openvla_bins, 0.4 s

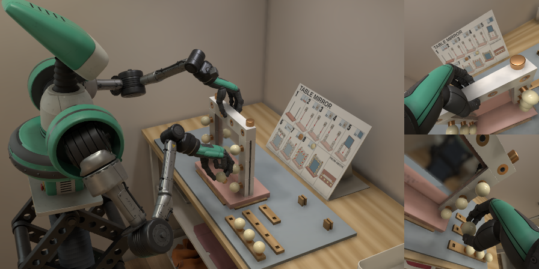R 58 130 1519, 29 88 38, 92 -37 16, 26, tips 15 26 124, 24 67 125, 6 67 125, -10 41 57, -22 41 51. L 97 -75 1607, 10 94 33, -91 22 -36, 30, tips 15 -27 124, 22 -72 126, 4 -73 126, -13 -74 122, -28 -73 109. Base. Camera 1026, -2 -87 -49

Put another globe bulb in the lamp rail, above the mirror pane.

111 66 138 168 173 49 30 127 128 127 128 128 128 128 128 128 128 129 127 128 128 128 128 128 128 128 128 128 40 128 128 128 128 127 129 129 127 128 128 128 128 128 128 128 128 128 128
